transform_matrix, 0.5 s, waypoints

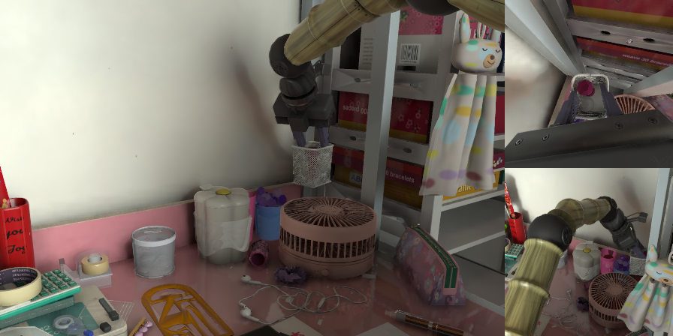R 635 429 209, 56 -21 -80, -33 -94 2, 41. Camera -336 426 394, 96 13 -24, 14 -99 2
matrix: 0.761 -0.335 0.556 0.635 -0.260 -0.942 -0.211 0.429 0.595 0.016 -0.804 0.209; gripper: 0.041

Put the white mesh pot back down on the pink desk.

matrix: 0.731 -0.412 0.544 0.666 -0.325 -0.911 -0.252 0.436 0.600 0.007 -0.800 0.196; gripper: 0.045
